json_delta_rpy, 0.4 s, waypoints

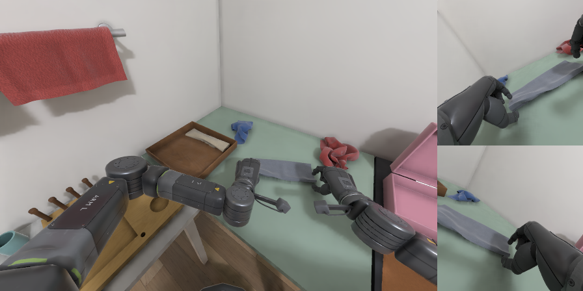R 535 -243 816, 53 11 -84, 85 -4 53, 17, tips 15 24 124, 15 70 126, 6 43 74, -10 41 66, -22 39 58. L 527 -34 817, 52 -16 -84, -85 3 -53, 18, tips 15 -24 124, 15 -70 125, 7 -44 74, -10 -40 66, -22 -39 59. Base. Head 12 32. Camera 170 16 1263, 73 17 -66, 20 -98 -4

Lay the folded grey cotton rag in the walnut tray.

{"right": {"position": {"x": -2.6, "y": 0.1, "z": 28.0}, "rotation": {"roll": 0.6, "pitch": 9.6, "yaw": 0.0}, "thumb": {"thumb_x": -0.3, "thumb_y": -0.7, "thumb_z": 0.3}, "index": {"index_x": 0.0, "index_y": -0.3, "index_z": -0.2}, "middle": {"middle_x": -0.2, "middle_y": 0.2, "middle_z": -0.5}, "ring": {"ring_x": 0.0, "ring_y": -1.0, "ring_z": 0.6}, "little": {"little_x": 0.4, "little_y": 0.0, "little_z": 1.1}}, "left": {"position": {"x": -2.8, "y": 0.9, "z": 27.4}, "rotation": {"roll": 0.7, "pitch": 9.5, "yaw": 0.2}, "grip": 0.18, "thumb": {"thumb_x": -0.1, "thumb_y": -0.2, "thumb_z": 0.0}, "index": {"index_x": -0.1, "index_y": 0.3, "index_z": 0.0}, "middle": {"middle_x": -0.1, "middle_y": -0.3, "middle_z": 0.2}, "ring": {"ring_x": -0.1, "ring_y": 0.4, "ring_z": -0.1}, "little": {"little_x": 0.6, "little_y": 0.0, "little_z": -0.2}}, "base": {"forward": 0.1, "left": 0.1, "turn_left": 0.0}}
